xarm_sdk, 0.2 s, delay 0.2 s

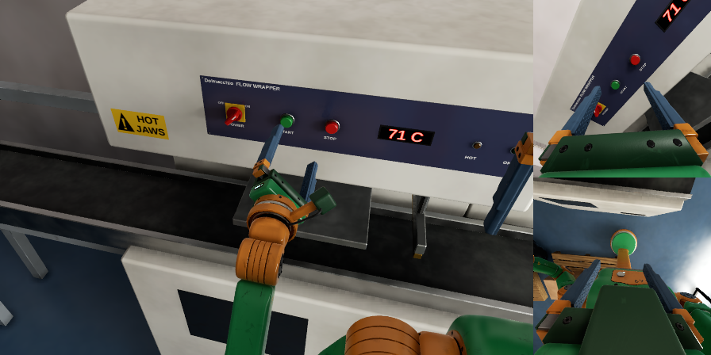R 227 42 1353, 0 0 -100, 0 -100 0, 80. L 410 335 1261, 100 1 0, 1 -67 -74, 80. Camera -107 247 1677, 72 19 -67, 25 -97 -1
right.set_servo_cartesian([226.7, 41.6, 1353.5, -179.9, 0.2, -0.1])
right.set_gripper_position(850)
left.set_servo_cartesian([410.5, 335.4, 1261.4, -89.9, -41.9, -89.6])
left.set_gripper_position(846)

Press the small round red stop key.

right.set_servo_cartesian([224.5, 42.8, 1353.8, -179.9, 0.1, -0.1])
left.set_servo_cartesian([406.2, 337.5, 1262.4, -89.7, -42.0, -89.7])
